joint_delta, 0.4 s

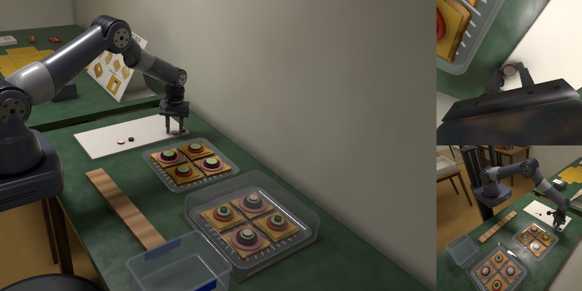R joints -17 77 45 0 59 143, 652 178 827, -1 0 -100, -80 60 0, 38. Torso joints 586. Base. Camera -27 -1044 1599, 51 69 -51, 83 -56 6

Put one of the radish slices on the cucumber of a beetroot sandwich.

R500500499500501500486 B500500500
